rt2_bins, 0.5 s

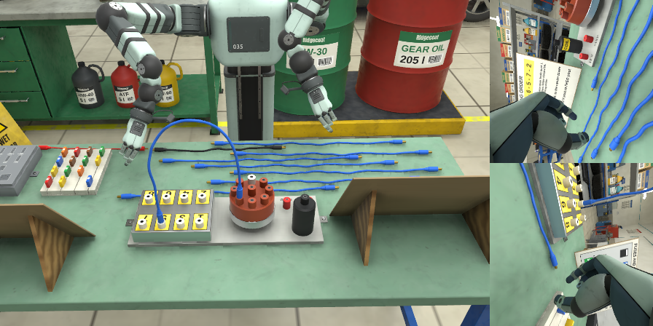R 560 -358 85, 2 -50 -87, 100 3 1, 14, tips 13 21 104, 13 58 105, 5 37 62, -8 34 55. L 485 231 136, -2 50 -87, -100 -4 0, 14, tips 13 -21 105, 13 -58 105, 5 -36 62, -9 -34 55. Base. Camera 1554 -1 856, -78 -1 -63, 0 100 -2

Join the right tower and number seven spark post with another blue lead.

0 176 126 115 128 128 128 210 128 128 128 128 128 128 128 128 128 128 128 128 205 127 88 128 129 127 211 128 128 128 128 128 128 128 128 128 128 128 128 128 128 128
